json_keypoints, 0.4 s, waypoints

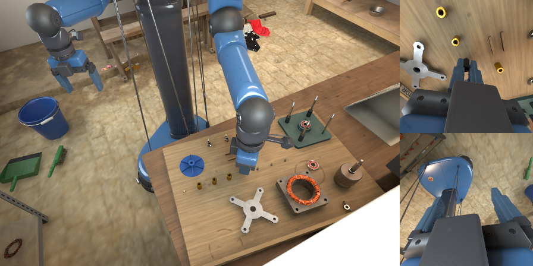R 216 -245 159, 0 0 -100, 0 -100 0, 94. L 491 257 52, 0 0 -100, -95 31 0, 13. Base. Camera 812 155 635, -62 -3 -79, 3 100 -6
{"right": {"points": [215.6, -245.0, 278.5, 215.7, -187.8, 158.6, 215.8, -301.8, 158.4]}, "left": {"points": [490.7, 257.6, 172.3, 475.1, 262.3, 52.3, 506.2, 252.3, 52.3]}, "base": [0.0, 0.0, 0.000]}

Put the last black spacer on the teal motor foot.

{"right": {"points": [215.5, -245.0, 278.5, 215.6, -187.7, 158.7, 215.6, -301.7, 158.4]}, "left": {"points": [455.9, 330.3, 227.4, 442.7, 328.3, 107.3, 470.6, 332.1, 107.5]}, "base": [-0.2, 0.1, 0.000]}
